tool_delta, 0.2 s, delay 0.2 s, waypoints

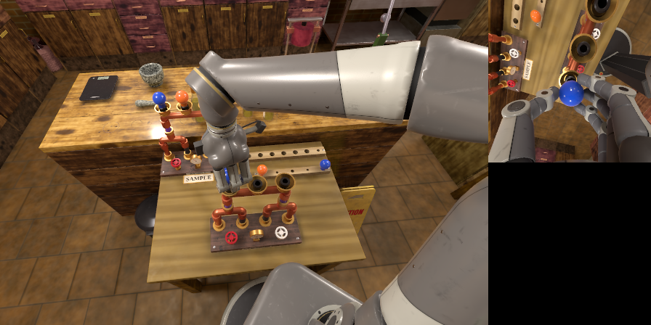R -44 509 317, 0 100 0, 39 0 -92, 42, tips 0 -30 176, 30 22 177, 0 35 179, -30 21 177. Base. Head 32 55. Camera 922, 0 82 57, 100 0 0

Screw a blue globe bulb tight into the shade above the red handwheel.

R500500512500500501485t500503499i500504500m500491498r500505500 B500500500 E499500
